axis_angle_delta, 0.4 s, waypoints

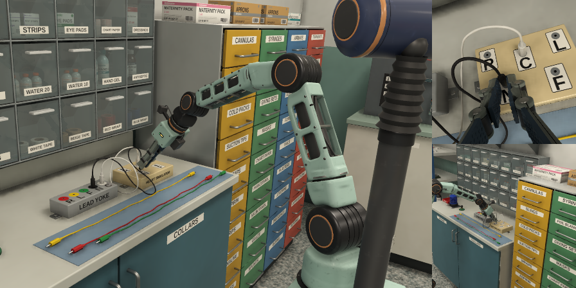R 697 -93 959, 63 6 -77, 6 -100 -2, 11. Base. Camera -214 887 1431, 52 -80 -29, -83 -56 6

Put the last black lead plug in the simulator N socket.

position: 0.0 0.0 -1.7; rotation: -0.06 -1.00 -0.03 0.7; gripper: 0.0
base: 0.0 0.0 0.0
